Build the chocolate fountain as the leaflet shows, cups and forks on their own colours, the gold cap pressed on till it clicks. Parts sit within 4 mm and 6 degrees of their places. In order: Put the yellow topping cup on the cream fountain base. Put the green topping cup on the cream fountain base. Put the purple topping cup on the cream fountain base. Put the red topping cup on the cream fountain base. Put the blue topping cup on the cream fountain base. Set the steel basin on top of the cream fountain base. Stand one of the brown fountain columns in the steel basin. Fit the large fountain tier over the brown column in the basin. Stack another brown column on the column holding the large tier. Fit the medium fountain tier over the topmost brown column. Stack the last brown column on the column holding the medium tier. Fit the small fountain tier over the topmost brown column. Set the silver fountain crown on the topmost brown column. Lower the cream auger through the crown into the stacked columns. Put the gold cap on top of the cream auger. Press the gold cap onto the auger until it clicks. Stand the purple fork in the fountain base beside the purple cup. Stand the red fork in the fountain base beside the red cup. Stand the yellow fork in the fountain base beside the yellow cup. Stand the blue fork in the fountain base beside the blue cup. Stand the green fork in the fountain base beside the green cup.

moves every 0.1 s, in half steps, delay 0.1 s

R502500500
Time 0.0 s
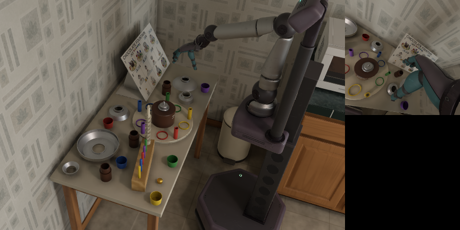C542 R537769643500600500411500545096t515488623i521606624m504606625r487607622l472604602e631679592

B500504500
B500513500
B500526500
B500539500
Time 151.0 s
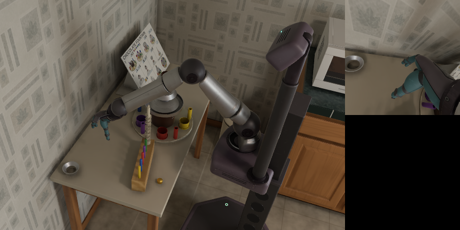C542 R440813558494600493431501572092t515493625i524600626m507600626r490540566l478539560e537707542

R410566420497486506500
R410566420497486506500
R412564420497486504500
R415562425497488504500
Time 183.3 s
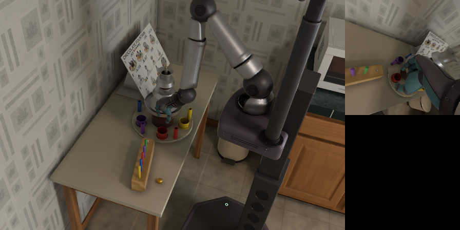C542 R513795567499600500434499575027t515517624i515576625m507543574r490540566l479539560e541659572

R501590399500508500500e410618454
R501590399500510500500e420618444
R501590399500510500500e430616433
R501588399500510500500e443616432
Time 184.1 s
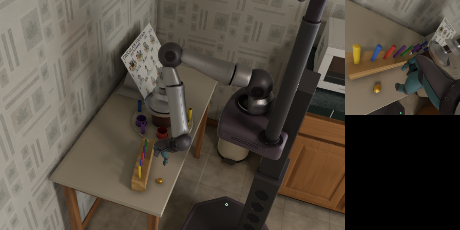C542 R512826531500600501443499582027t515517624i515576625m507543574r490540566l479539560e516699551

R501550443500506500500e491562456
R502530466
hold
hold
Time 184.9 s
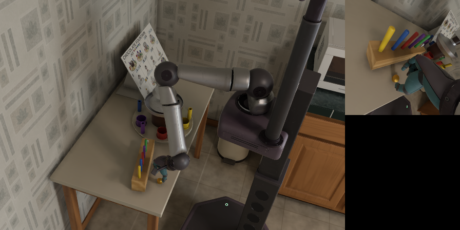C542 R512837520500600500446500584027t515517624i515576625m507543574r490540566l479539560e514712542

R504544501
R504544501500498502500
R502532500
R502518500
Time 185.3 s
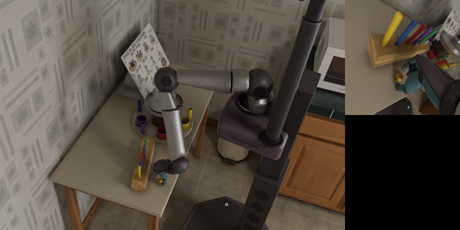C542 R512845520500600500445500584027t515517624i515576625m507543574r490540566l479539560e514719540

R502506500500500500500
hold
hold
Rt500505500i500495500
hold
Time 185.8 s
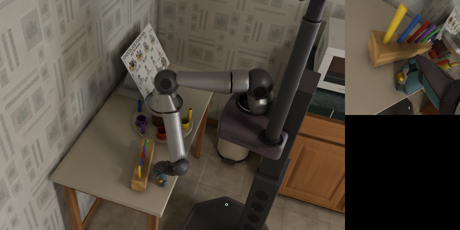C542 R512846520500600500445500584027t515517624i515576625m507543574r490540566l479539560e514719540

Rt500505500
Rt500504500i500495500
Rt500503500
Rt500503500i500495500
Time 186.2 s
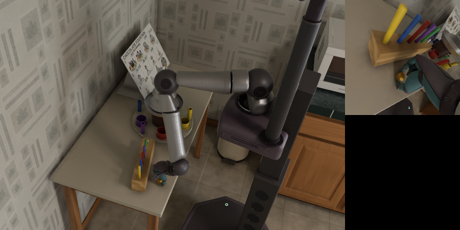C542 R512846520500600500445500584019t515523624i515571625m507543574r490540566l479539560e514719540

Rt500504500i500495500
Ri500495500
Rt500504500i500495500
Rt499504500i500495500
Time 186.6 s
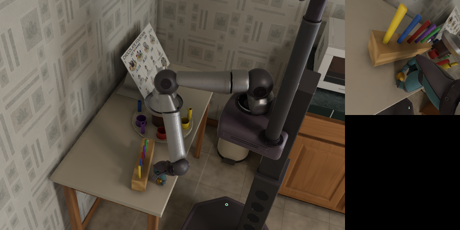C542 R512846520500600500445500584012t515527624i515565626m507543574r490540566l479539560e514719540

Rt500505499i501494499l500500499
Rt501511497i502489496m500500497r500500497l501500498
Rt502517495i503484494l501500497
Rm500500497r500500497
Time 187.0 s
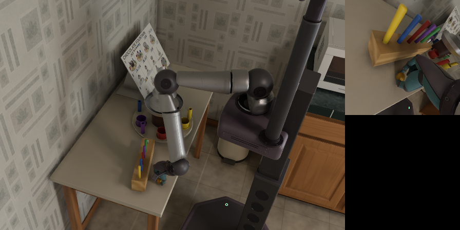C542 R512846520500600500445500584010t515528624i516563626m507543573r490540565l479539559e514719540

Rt502518495i502484495m500500497r500500497l501500497
Rm500500497r500500497
Rm500500497r500500497l500500498
Rt502517495m500500497r500500497l500500498
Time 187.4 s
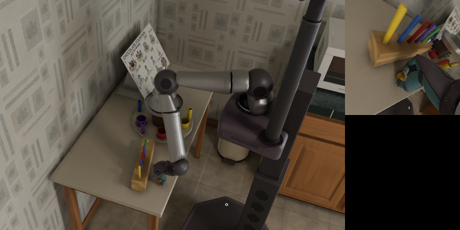C542 R512846520500600500445500584009t515529624i515562625m507543569r490540561l480539555e514719540

R502494502
R502478502m500500497r500501497l500501498
R503456509
R503434531500496500500
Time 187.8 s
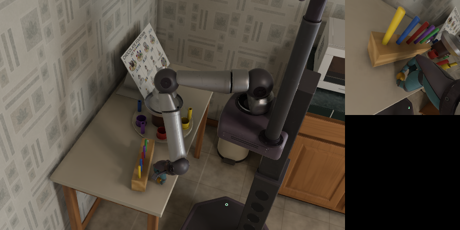C542 R512844520500600500445500584009t515529624i515563625m507544566r490540558l479540553e514718540

R503422557500492500500m500501498r499501499l500501499
R502414582500488500500
R504412594500486500500
R506408598500486500500r500502499l500501499e533392581
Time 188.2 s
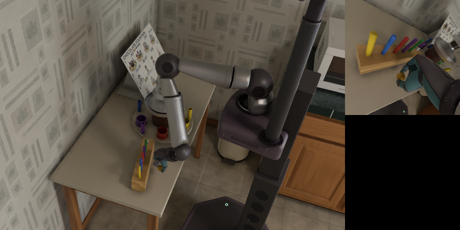C542 R512829532500600500440500580009t515529624i515563625m507545563r490541557l478541552e515701550

R505408600500486500500
R505408600500486500500
R505408600500486500500
R505410600500486500500
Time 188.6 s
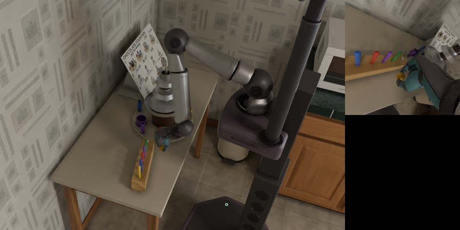C542 R513815547500600500435500576009t515529624i515563625m507545563r490543556l478542551e521686561

R505410600500486500500
R503410600500486500500
R503408600500486500500
R505408600500486500500
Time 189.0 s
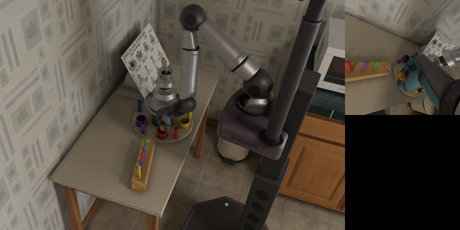C542 R513798566500600500428500569009t515529624i515563625m507545563r490543556l478542551e539661572

R505408600500486500500
R505408600500486502500
R503408600500486502500
R505408600502486500500
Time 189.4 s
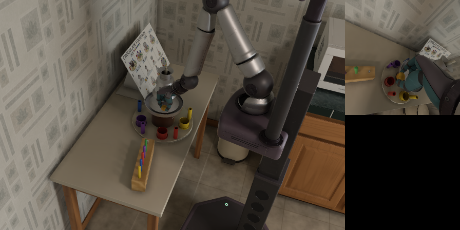C542 R513784581500600500423500564009t515529624i515563625m507545563r490543556l478542551e554649574

R503408600502484500500
R504408598500484500500
R503408600500486500500
R505408600500486500500
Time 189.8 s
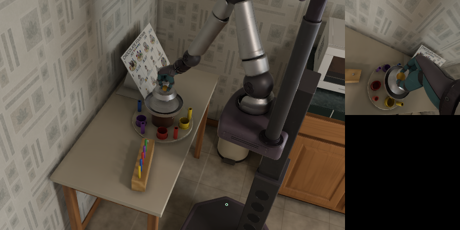C542 R513766601500600500417500555009t515529624i515563625m507545563r490543556l478542551e576637572

R505410600500486500500
R506414596500486502500
R505426588500486502500
R503462565
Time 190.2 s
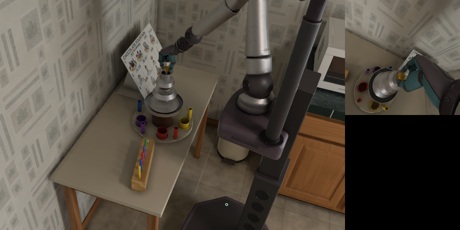C542 R514753616500600500413500549009t515529624i515563625m507545563r490543556l478542551e587635574

R501500543500494500500
R501518518
hold
hold
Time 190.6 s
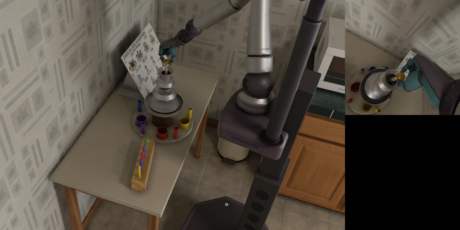C542 R514752623500600500411500546009t515529624i515563625m507545563r490543556l478542551e592638581

hold
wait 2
R500500498
R501500496
hold
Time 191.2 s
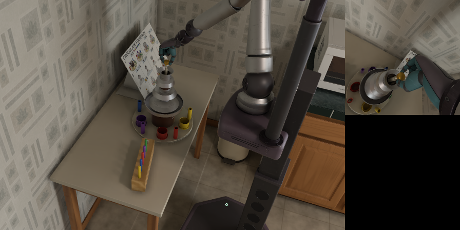C542 R514752623500600500411500546009t515529624i515563625m507545563r490543556l478542551e592638581

hold
hold
R502504498t503517495
R502512498
R502518498
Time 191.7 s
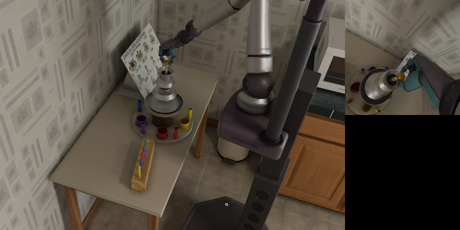C542 R513753623499600500411500546009t515529624i515563625m507545563r490543556l478542551e592638581

R500520498
R500518498
R500516498502500500500
R502512498
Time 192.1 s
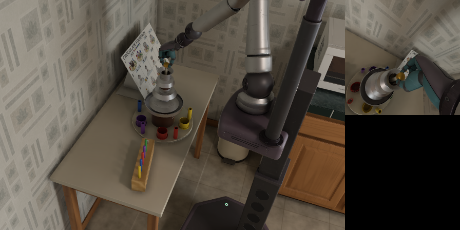C542 R513756623500600500411500546009t516529624i515563625m507545563r490543556l478542551e591639583

hold
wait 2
Rt501509498i501492498
Rt500499500i500499500
Rt500498500i500502500
